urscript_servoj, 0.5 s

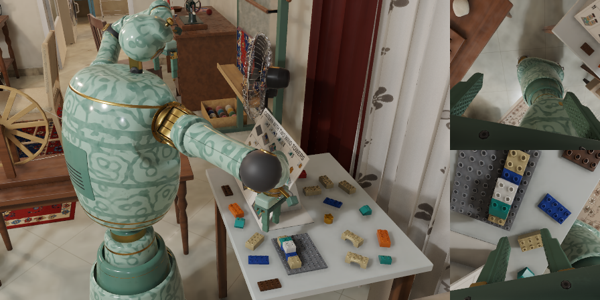R joints 56 99 -77 136 -131 75 103, 298 -405 106, -1 -1 -100, -99 -15 1, 42. L joints 127 54 -73 127 -109 141 -153, 351 220 429, 0 1 -100, 1 -100 -1, 110. Torso joints 273. Base. Camera -457 -1094 932, 56 67 -49, 76 -65 -1
servoj([0.9778, 1.7311, -1.3459, 2.3754, -2.2827, 1.3164, 1.7919]) # right
rq_move(157) # right
servoj([2.2124, 0.9448, -1.2794, 2.2120, -1.8986, 2.4595, -2.6758]) # left
rq_move(0) # left
set_torso([0.273])
set_base([0.000, 0.000, 0.0000])

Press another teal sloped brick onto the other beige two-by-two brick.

servoj([1.0289, 1.7159, -1.4482, 2.4381, -2.3653, 1.3209, 1.3955]) # right
servoj([2.2117, 0.9447, -1.2773, 2.2114, -1.9004, 2.4622, -2.6776]) # left
set_base([0.000, 0.000, -0.0001])
